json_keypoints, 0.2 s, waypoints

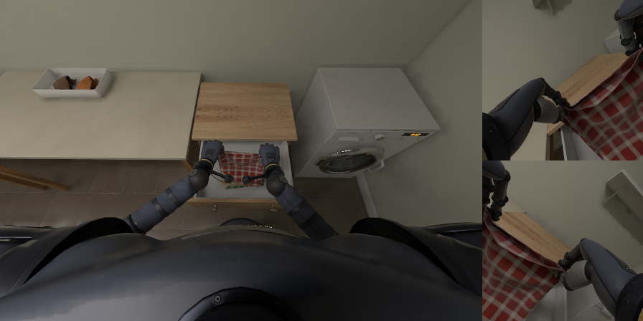R 461 -93 969, 50 3 -87, 87 5 50, 0, tips 15 33 123, 22 47 124, 4 47 126, -13 47 122, -27 49 109. L 475 93 970, 49 -10 -87, -84 19 -50, 0, tips 16 -40 125, 22 -52 126, 8 -51 126, -13 -47 122, -27 -49 109. Base. Head 0 64. Camera 112 0 1605, 44 0 -90, 0 -100 0
{"right": {"points": [400.9, -97.4, 1073.5, 452.0, -94.0, 964.5, 469.3, -93.0, 974.5], "thumb": [15.1, 32.9, 123.4], "index": [21.5, 46.7, 124.5], "middle": [4.5, 47.1, 125.7], "ring": [-12.5, 47.0, 122.2], "little": [-27.3, 49.1, 109.2]}, "left": {"points": [416.1, 105.1, 1073.5, 466.5, 94.5, 964.6, 483.4, 90.7, 974.7], "thumb": [15.6, -39.8, 125.0], "index": [22.2, -52.3, 126.3], "middle": [8.3, -50.7, 125.8], "ring": [-12.8, -47.3, 121.9], "little": [-27.2, -48.9, 109.5]}, "base": [0.0, 0.0, 0.000], "head": [0.001, 1.115]}

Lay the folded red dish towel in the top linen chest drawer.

{"right": {"points": [415.7, -96.7, 1058.4, 467.0, -93.9, 949.5, 484.3, -93.0, 959.5], "thumb": [19.6, 69.2, 105.2], "index": [18.7, 27.0, 113.9], "middle": [5.2, 35.4, 118.9], "ring": [-12.4, 46.4, 121.9], "little": [-27.3, 49.5, 109.2]}, "left": {"points": [431.2, 106.3, 1063.4, 481.6, 94.7, 954.6, 498.3, 90.5, 964.7], "thumb": [20.7, -81.2, 100.9], "index": [18.6, -25.9, 113.1], "middle": [4.7, -38.2, 118.7], "little": [-27.1, -49.6, 109.4]}, "base": [-0.2, 0.0, 0.001], "head": [0.001, 1.104]}
